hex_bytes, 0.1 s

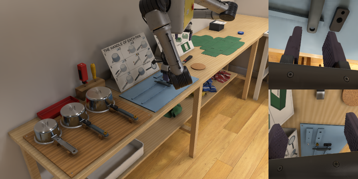R 341 683 1887, -6 99 -12, 91 0 -42, 94. L 183 802 1487, 0 100 0, 62 0 78, 36. Base. Camera 865, -2 51 86, 100 4 0

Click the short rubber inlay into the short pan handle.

80080080080080080000085880083A8008008009CB800800800
